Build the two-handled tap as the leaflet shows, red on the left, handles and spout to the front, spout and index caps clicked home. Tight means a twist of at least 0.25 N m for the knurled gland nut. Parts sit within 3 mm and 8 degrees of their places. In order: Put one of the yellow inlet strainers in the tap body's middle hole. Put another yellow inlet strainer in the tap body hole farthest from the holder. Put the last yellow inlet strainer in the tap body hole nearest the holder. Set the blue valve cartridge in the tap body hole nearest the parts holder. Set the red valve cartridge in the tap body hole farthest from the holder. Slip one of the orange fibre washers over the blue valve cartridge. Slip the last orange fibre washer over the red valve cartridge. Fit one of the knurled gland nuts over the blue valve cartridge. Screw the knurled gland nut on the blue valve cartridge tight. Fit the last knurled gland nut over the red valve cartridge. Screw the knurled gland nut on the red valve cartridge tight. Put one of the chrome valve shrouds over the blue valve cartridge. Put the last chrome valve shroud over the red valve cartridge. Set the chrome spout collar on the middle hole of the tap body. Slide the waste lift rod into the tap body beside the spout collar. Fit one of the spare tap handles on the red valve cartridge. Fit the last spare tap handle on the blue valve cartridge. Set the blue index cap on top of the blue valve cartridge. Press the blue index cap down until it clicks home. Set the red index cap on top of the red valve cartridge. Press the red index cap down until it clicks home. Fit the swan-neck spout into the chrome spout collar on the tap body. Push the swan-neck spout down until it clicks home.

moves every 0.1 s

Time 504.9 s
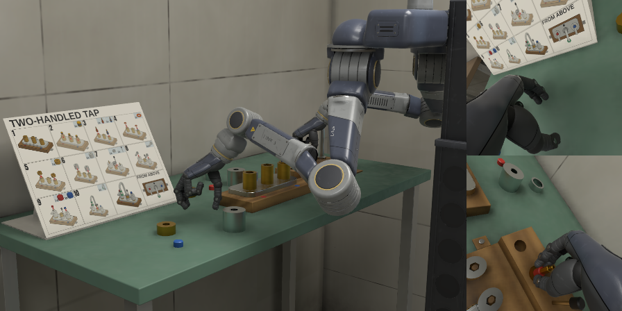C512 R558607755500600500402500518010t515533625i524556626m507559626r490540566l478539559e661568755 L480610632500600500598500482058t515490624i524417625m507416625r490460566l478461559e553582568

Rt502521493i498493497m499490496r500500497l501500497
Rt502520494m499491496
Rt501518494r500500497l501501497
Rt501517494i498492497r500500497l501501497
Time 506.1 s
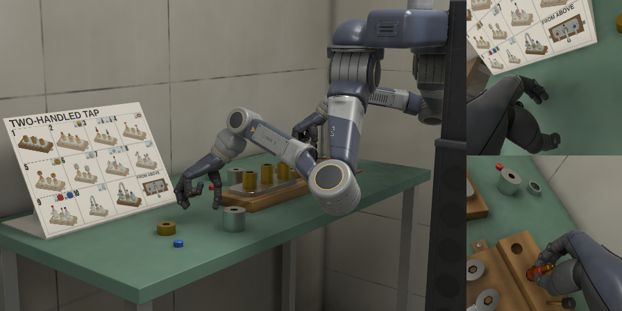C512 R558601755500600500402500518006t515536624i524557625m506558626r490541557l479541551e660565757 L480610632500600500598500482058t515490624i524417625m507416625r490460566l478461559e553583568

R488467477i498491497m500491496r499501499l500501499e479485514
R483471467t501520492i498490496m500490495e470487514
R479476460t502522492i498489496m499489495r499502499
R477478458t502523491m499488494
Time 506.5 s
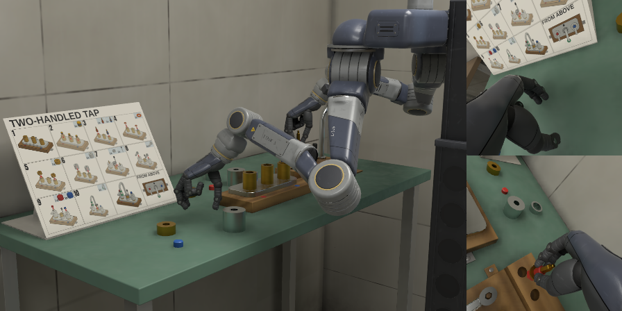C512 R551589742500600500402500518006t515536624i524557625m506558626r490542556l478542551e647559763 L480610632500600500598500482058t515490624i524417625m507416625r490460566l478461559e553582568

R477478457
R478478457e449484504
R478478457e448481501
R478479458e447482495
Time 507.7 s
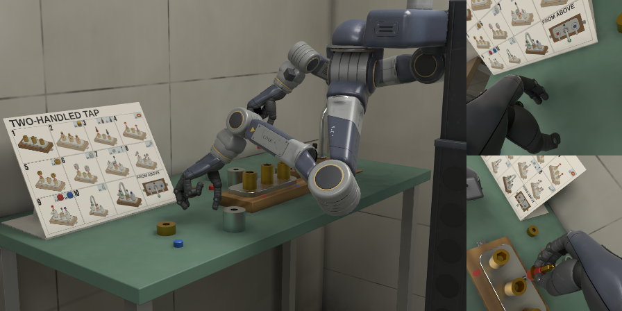C512 R520575685501600499402501519006t515536624i525556625m506558626r490543556l478542551e584544744 L480610632500600500598500482058t515490624i524417625m507416625r490460566l478461559e553582568

R481521462e477504469
R487523473
R493521486
R499512495
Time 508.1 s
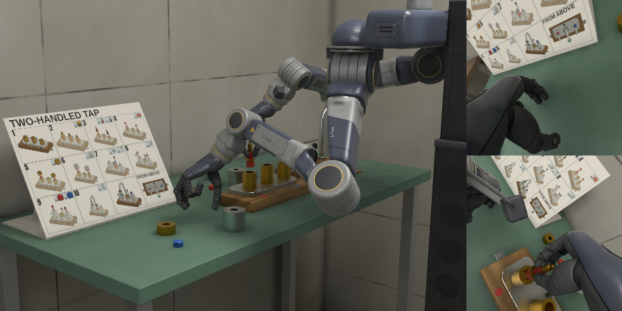C512 R512585670501600500402501519006t515536624i525556625m506558626r490543556l478542551e577547733 L480610632500600500598500482058t515490624i524417625m507416625r490460566l478461559e553582568

R501503500t501519493i497491496m500490495
Rt501516494i497492497m500491496
hold
hold
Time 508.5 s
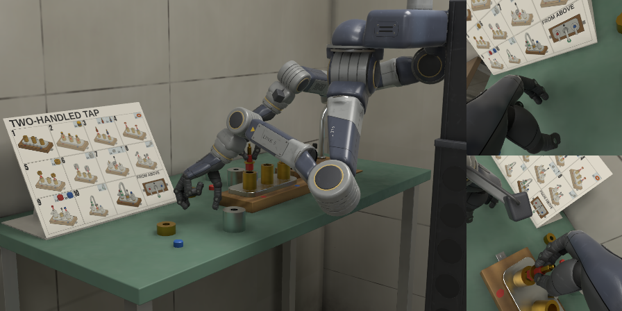C512 R512586670500600499402501519006t515536624i524557625m507558626r490543556l478542551e577547733 L480610632500600500598500482058t515490624i524417625m507416625r490460566l478461559e553582568

hold
hold
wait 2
R502500500500499500500
R503502500501497501500
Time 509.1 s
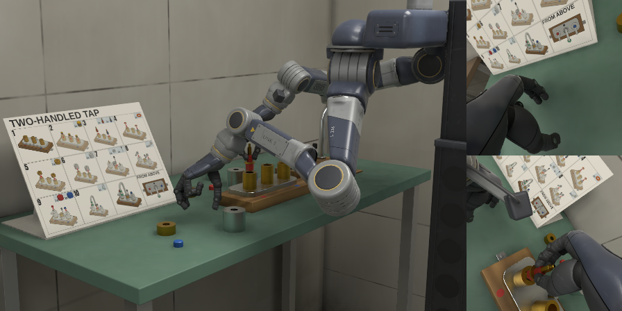C512 R512587670500600500402500518006t515535624i524557625m507558626r490543556l478542551e578548733 L480610632500600500598500482058t515490624i524417625m507416625r490460566l478461559e553582568

R503504500501497501500
R502505500
R501504500
R501504500
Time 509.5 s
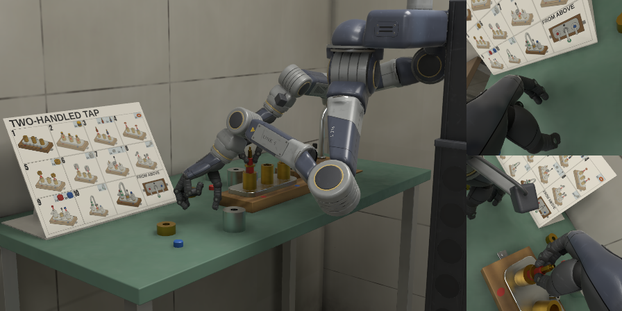C512 R512589670500600500401500516006t515536624i524557625m507558626r490543556l478542551e578549734 L480610632500600500598500482058t515490624i524417625m507416625r490460566l478461559e553582568

R502505500
R502505500
R502506500t501517494
R502507500t501519493i498490496m499489495
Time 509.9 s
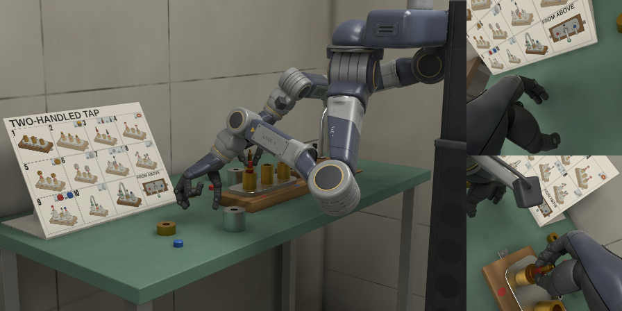C512 R512591670499600500401499516006t515536624i524557625m507558626r490543556l478542551e579550734 L480610632500600500598500482058t515490624i524417625m507416625r490460566l478461559e553582568

R502507500t502522492i498489496m499488495
R502506500t502523491i498488496m499488494
R502506500
R502506500t502522491m499487494
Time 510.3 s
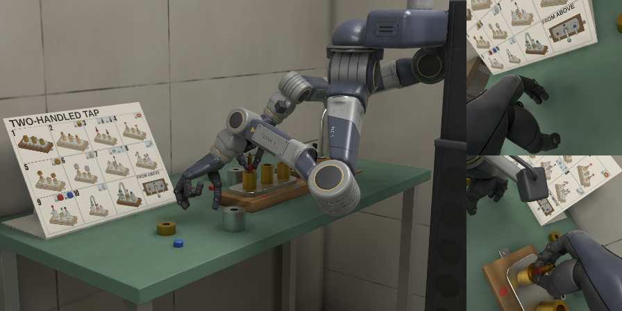C512 R512593670499600500401499516006t515536624i525556625m507558625r490543556l478542551e579551734 L480610632500600500598500482058t515490624i524417625m507416625r490460566l478461559e553582568

R502505500
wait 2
R502503500t501512496i498495498m499494497
R502502500t500501500i500501500m500500501
R502501500t500499500i500502500m500502500
R502499501t500497500i500503500m500503500
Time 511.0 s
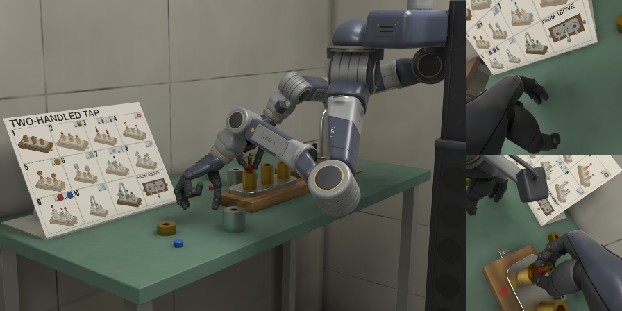C512 R512593670499600500401499516009t515534625i525557625m507559626r490543556l478542551e579551734 L480610632500600500598500482058t515490624i524417625m507416625r490460566l478461559e553583568

R502488501t500497500i500503500m500504500e497490501
R503475502t500496500i500506500m500504500r500499502l500499501
R508465507501501500500i499505500r501496504l501498505
R515465514501503500500r500499505l500499504
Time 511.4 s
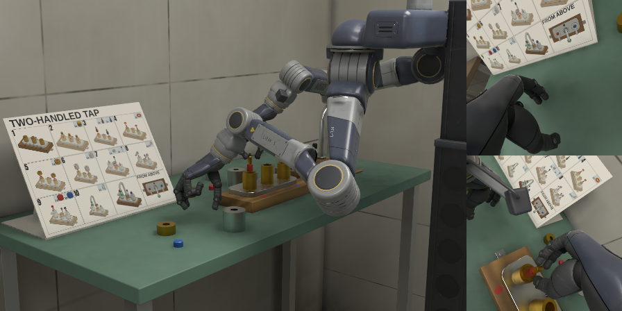C512 R513584672500600501401500517017t515530625i525563625m507564626r490542557l478540552e578546735 L480610632500600500598500482058t515490624i524417625m507416625r490460566l478461559e553583568

R524477525500505500500t500490500i499510500m500509500r500499503l501498504e513493521
R532492535500506500500t500489500i500510500m500510500r500501505l501499504e524500530
R536500539500507500500l501499504e530506531
R537503539500508500500l500501503e533509529
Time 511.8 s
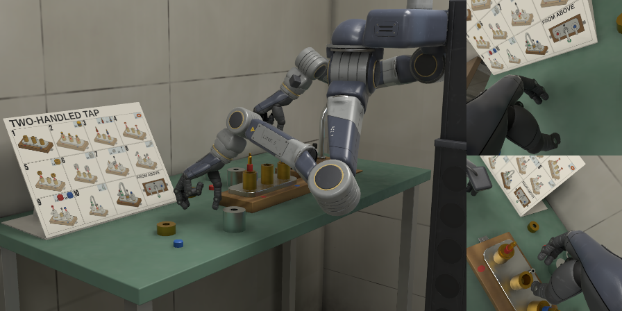C512 R526578686499600501403499525037t515520625i524573626m507573626r490541563l479539558e588546747 L480609632500600500598500482058t515490624i524417625m507416625r490460566l478461559e553582568

R536505539500508499500r500500502l500500502e536509528
R536505539500507499500l500500501e540509526
R536506538500507499500r500499501e544510524
R536507539500508500500r500499501e548510521
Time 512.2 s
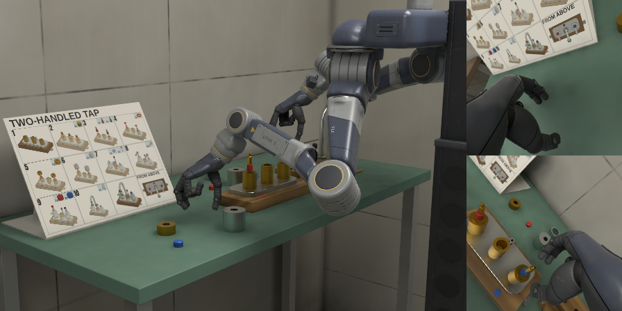C512 R541580703500600500407500536040t515519624i524574626m507574626r490541565l478539559e606550759 L480610632500600500598500482058t515490624i524417625m507416625r490460566l478461559e553582568

R536509539500508500500e552510517
R536510538500507499500e556509514
R535511537500507499500e559508509
R534512537500507500500e563508503
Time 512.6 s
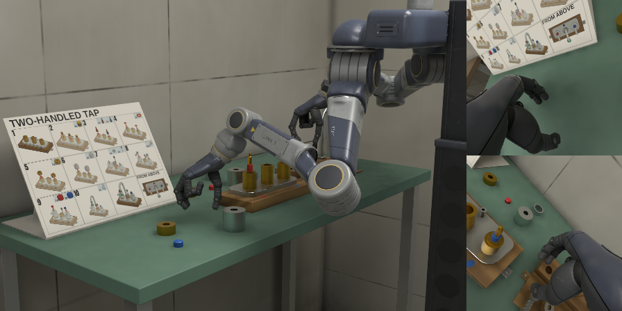C512 R557585720500600500412500547040t515519625i524574626m507574626r490540566l478539559e631555765 L480609632500600500598500482058t515490624i524417625m507416625r490460566l478461559e553582568

R534514538501507500500e566507497
R535515538501507500500e566505490
R535514537500507500500e565503483
R535514537500508499500e562501479
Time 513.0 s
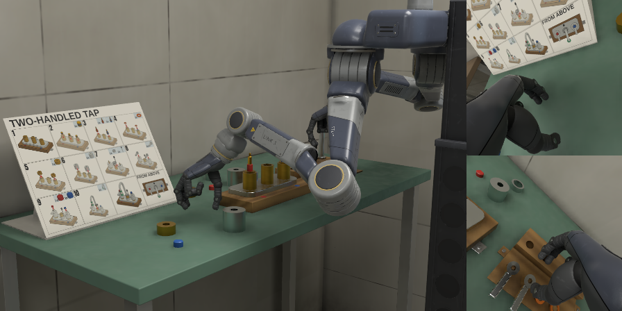C512 R571591737500600500417500556040t515519625i524574626m507574626r490540566l478539559e661557761 L480609632500600500598500482058t515490624i524417625m507416625r490460566l478461559e553583568

R534515537500508500500e558497474
R534515538500507500500
R535514538500507500500
R535515537500508500500
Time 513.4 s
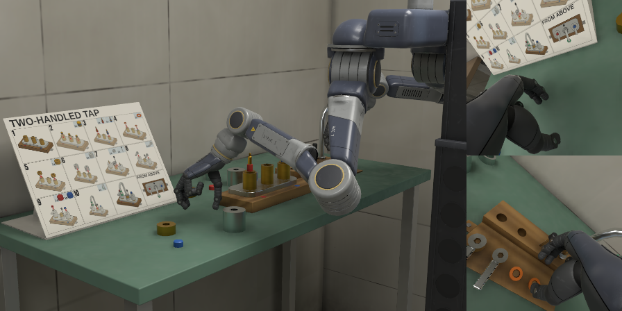C512 R586598754500600500424500565040t515519625i524574626m507574626r490540566l478539559e685556748 L480609632500600500598500482058t515490624i524417625m507416625r490460566l478461559e553582568

R534515537500508500500e532491473
R534514537500507500500
R533514536500507500500
R532513534501507500500
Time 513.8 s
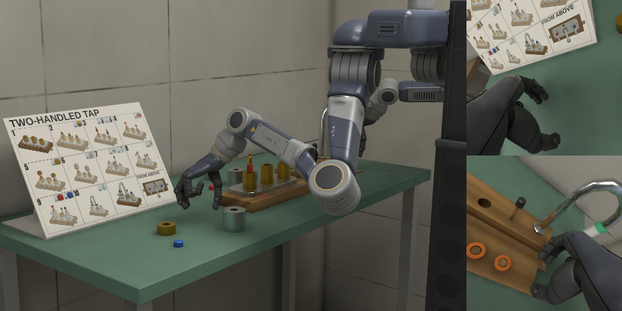C512 R601605771500600500432500573040t515519625i524574626m507574626r490540566l478539559e697552737 L480609632500600500598500482058t515490624i524417625m507416625r490460566l478461559e552583568

R527511528501506500500
R520508521500504500500
R511504511
hold
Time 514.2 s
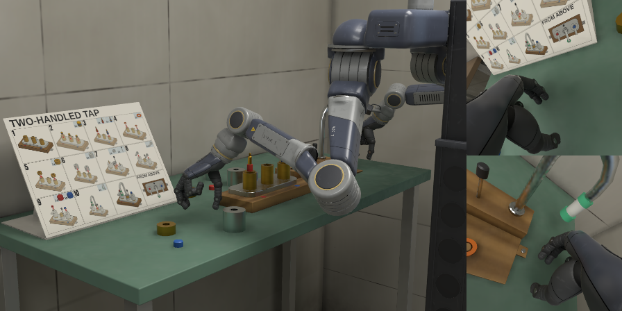C512 R610609781500600500437500577040t515519625i524574626m507574626r490540566l478539559e700551732 L480609632500600500598500482058t515490624i524417625m507416625r490460566l478461559e552582568

hold
hold
hold
hold
R500500498
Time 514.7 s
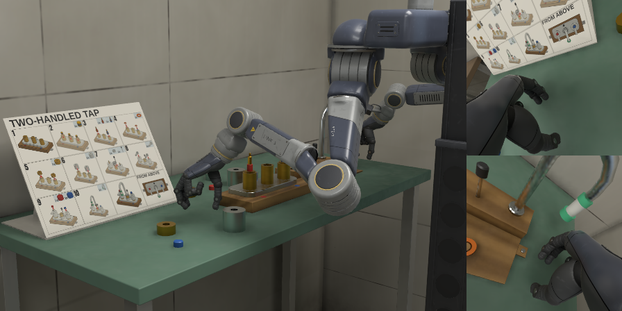C512 R610609781500600500436500577040t515519625i524574626m507574626r490540566l478539559e700551732 L480609632500600500598500482058t515490624i524417625m507416625r490460566l478461559e552582568

hold
hold
hold
B500504500
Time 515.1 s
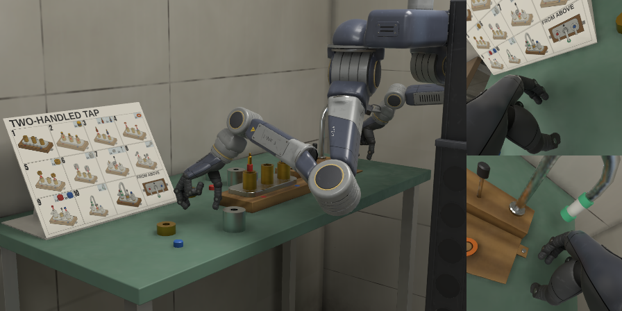C512 R610609780500600500436500577040t515519625i524574626m507574626r490540566l478539559e700551732 L480609632500600500598500482058t515490624i524417625m507416625r490460566l478461559e552582568

B500516500
B500532500
B500545500
R495496494501500499500 B500551500
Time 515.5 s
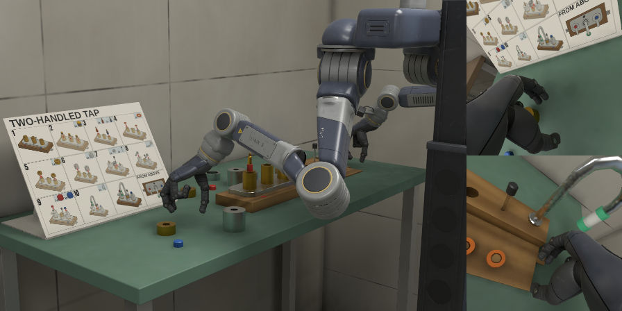C512 R600609769500600500437500577040t515519625i524574626m507574626r490540566l478539559e692551723 L470609621500600500598500482058t515490624i524417625m507416625r490460566l479461559e544582559

R498498497 B500549501
B500540501
B500525500
hold
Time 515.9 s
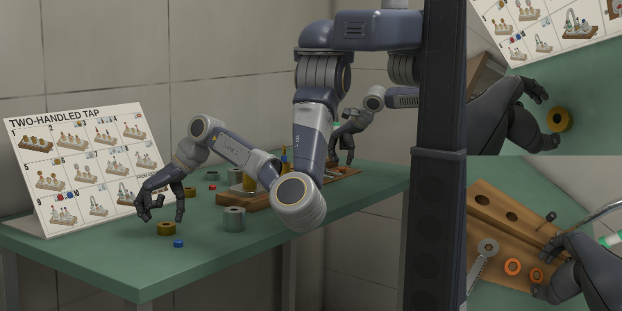C512 R588608756501600501436500577040t515519625i524574626m507574626r490540566l479539559e680551710 L459610608501600501598500482058t515490624i524417625m507416625r490460566l479461559e532582545

L505497504499500501500
hold
hold
hold
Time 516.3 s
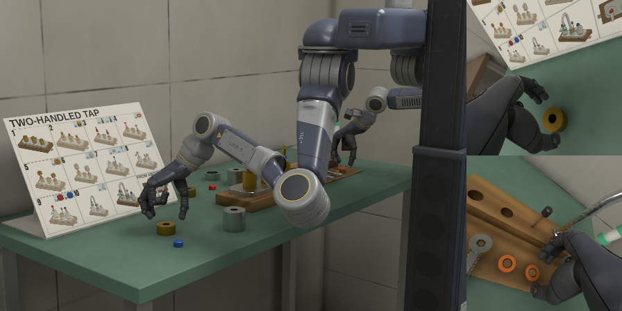C512 R590609759500600500437500577040t515519625i524574626m507574626r490540566l479539559e680551710 L461609610500600500598500482058t515490624i524417625m507416625r490460566l479461559e533583546

hold
hold
L501499500
hold
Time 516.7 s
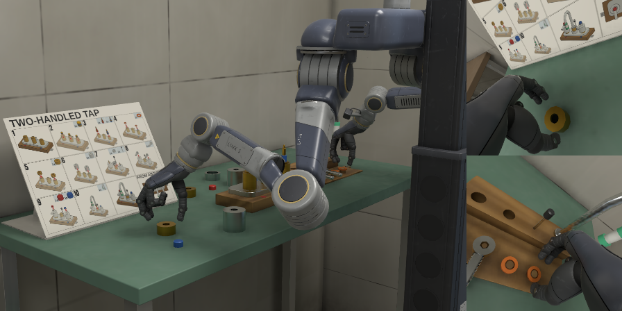C512 R590609758500600500436500577040t515519625i524574626m507574626r490540566l479539559e680551710 L460610609500600500598500482058t515490624i524417625m507416625r490460566l479461559e533583545

hold
R500505498
R500511498t500505500i500495500m500495500
R501512499t500506500i500494500m500494500
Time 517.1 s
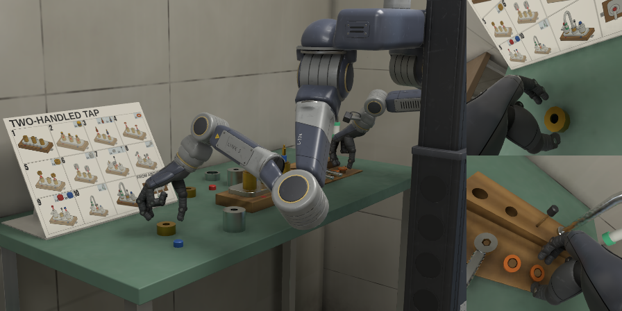C512 R589612758500600500436500577035t515521625i524572626m507572626r490540566l479539559e680553709 L460610609500600500598500482058t515490624i524417625m507416625r490460566l479461559e533583545

R501510499m500494500
R501506499t500505500i500494500m500494500
Rt500505500i500494500m500494500
Ri500494500m500494500
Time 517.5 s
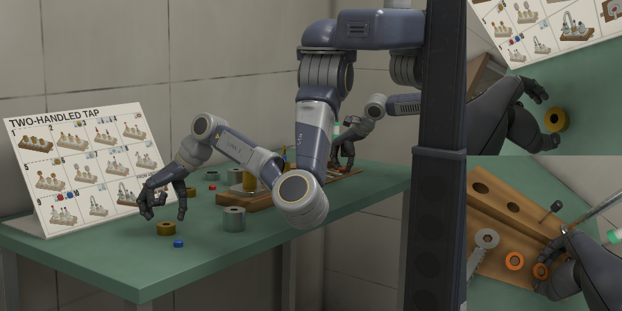C512 R590615758500600500436500577023t515526625i524565626m507565626r490540566l479539559e679555708 L460609609500600500598500482058t515490624i524417625m507416625r490460566l479461559e533583545

Rt500500499i500494500m500499499
Rt500503499i499498499m500497498
Rt501509498i499497499m499495498r500500499l500500499
Rt501514497i499496498m499493498r500500497l501500497
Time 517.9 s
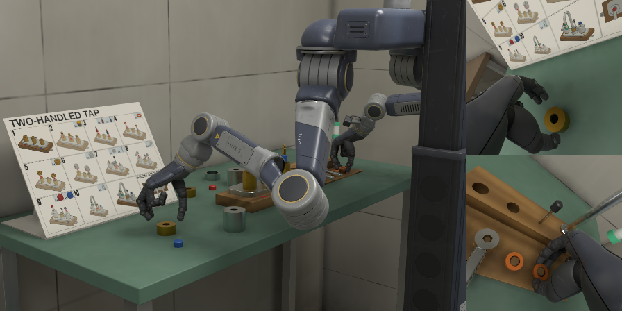C512 R590615758500600500436500577021t515527624i524563625m506564625r490540565l478539559e679555709 L460610609500600500598500482058t515490624i524417625m507416625r490460566l479461559e533583545

Rt501511498m500495499
R501498499m500495498r500500497
R499487498m500494498r500500497l501501497
R496476495500499500500t500510498
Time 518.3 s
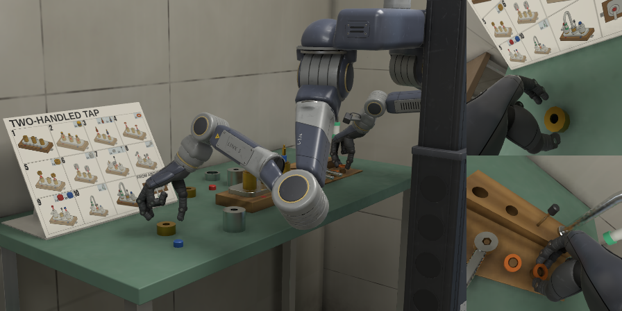C512 R589611757500600500436500577020t515527624i524563625m506564626r490540561l479539555e680554709 L460609609500600500598500482058t515490624i524417625m507416625r490460566l479461559e533583545

R486474483500495500500r500500497
R476476473500492500500t500511497r500500497l500500498e493491516
R471478467500490500500l500500498e488494520
R469481465500489500500i499495499r500501497l500500498e484497523
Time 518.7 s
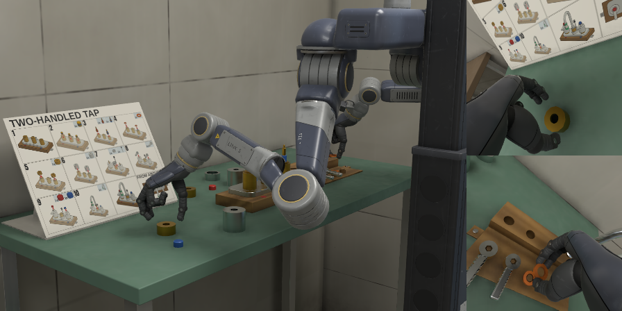C512 R578601745500600500427500568020t515528624i524563625m506564626r491540558l479540553e677550715 L460610609500600500598500482058t515490624i524417625m507416625r490460566l479461559e533582545

R468482464500490500500t501511497m500493497l500501498e479499527
R469482464500490500500t501512497
R469482465500489500500r499501499
R468482465500489500500t501513497l500501499
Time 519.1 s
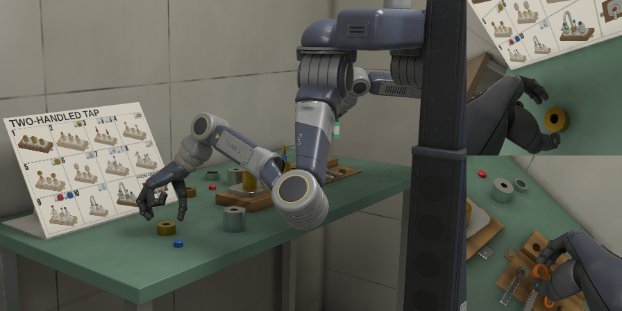C512 R564593730501600501417500556020t515528624i524563625m507564626r490541557l479541551e665550728 L460609609500600500598500482058t515490624i524417625m507416625r490460566l479461559e533583545

R468481464499489500500r499502499e458494532
R469481464499489500500i499494498e454492530
R469482465500490501500e449494525
R468482464500490501500e445492522
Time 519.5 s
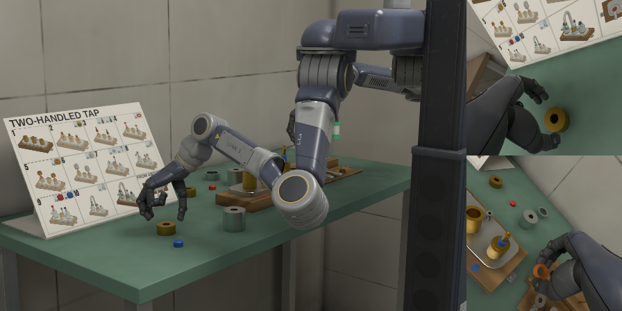C512 R550585714500600500409500541020t515527624i524562625m507564626r490543556l478542550e645547741 L460609609500600500598500482058t515490624i524417625m507416625r490460566l479461559e533583545

R469482465500489500500e444489518
R471485467500490500500e446490512
R478495474500492500500
R486504483500495500500
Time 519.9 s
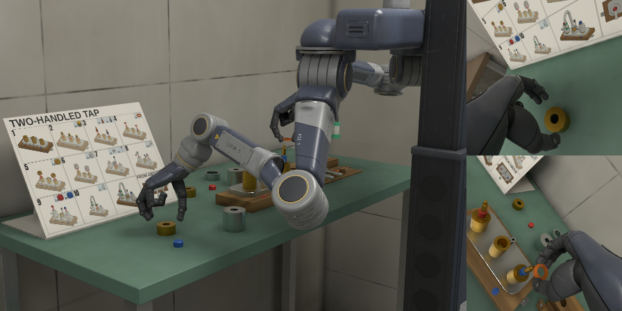C512 R538580701501600501404501528020t515527624i524562625m507564626r490543556l478542550e622543746 L460610609500600500598500482058t515490624i524417625m507416625r490460566l479461559e533583545

R494505491
R499502497499499501500
hold
hold
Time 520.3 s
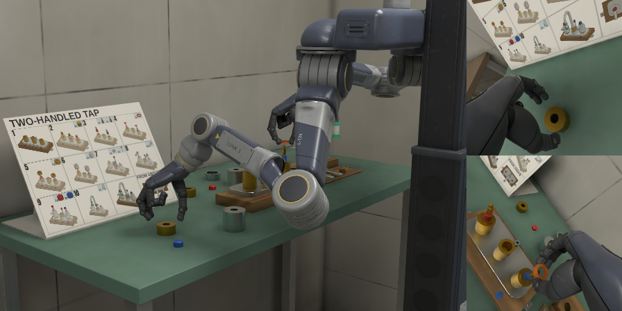C512 R537582700500600500404500527020t515527624i524562625m507564626r490543556l478542550e619545746 L460609609500600500598500482058t515490624i524417625m507416625r490460566l479461559e533583545

hold
hold
R500505500501500500500
R500511500502500500500
R500516500
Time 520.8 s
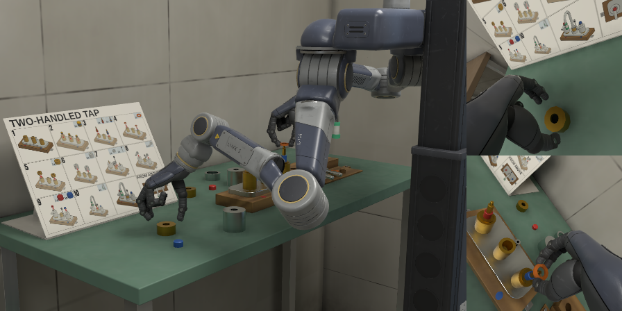C512 R537584700500600501404500527020t515527624i524562625m507564626r490543556l478542550e619546746 L460610609500600500598500482058t515490624i524417625m507416625r490460566l479461559e533583545

R501518500
R501515500e503506498
R501510500
R501507500
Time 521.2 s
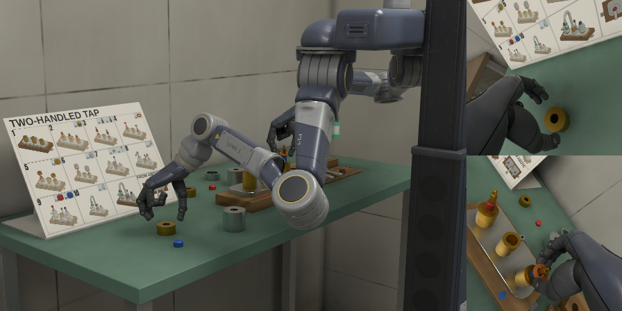C512 R537591700500600501404500527020t515527624i524562625m507564626r490543556l478542550e621549745 L460610609500600500598500482058t515490624i524417625m507416625r490460566l479461559e533583545

R501507500
R501508500
R501509500t501510497i499496499m499495498
Rt500504499i500499499m500498499
